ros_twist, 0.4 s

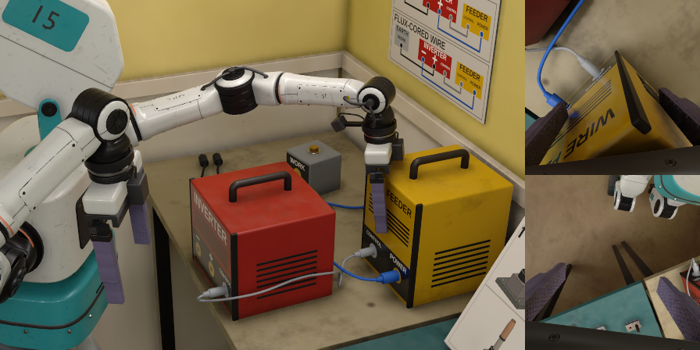R 285 -249 328, 5 10 -99, -2 99 10, 128. L 649 307 141, 13 0 -99, 7 100 1, 128. Base. Camera 678 -1290 1066, -16 87 -47, 98 18 0

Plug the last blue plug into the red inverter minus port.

right_twist: {linear: {x: -0.001, y: -0.002, z: 0.002}, angular: {x: 0.00, y: 0.00, z: 0.00}}
right_gripper: {position: 0.128}
left_twist: {linear: {x: -0.163, y: 0.060, z: 0.004}, angular: {x: -0.02, y: 0.05, z: 0.15}}
left_gripper: {position: 0.088}
cmd_vel: {linear: {x: 0.000, y: 0.000}, angular: {z: 0.003}}
